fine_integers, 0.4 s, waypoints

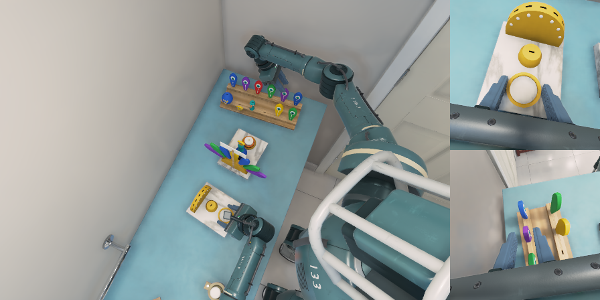R 372 -566 131, -57 -3 -82, -7 100 2, 28. L 378 -47 32, 64 -10 -76, -16 -99 0, 57. Base. Camera 253 124 1163, 19 -32 -93, -91 -42 -4
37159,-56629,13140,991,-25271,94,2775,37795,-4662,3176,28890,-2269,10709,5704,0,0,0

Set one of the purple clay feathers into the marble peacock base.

36211,-56581,9845,1022,-25318,-2,2775,38374,-4485,3383,29207,-1256,10907,4681,-1,2,2
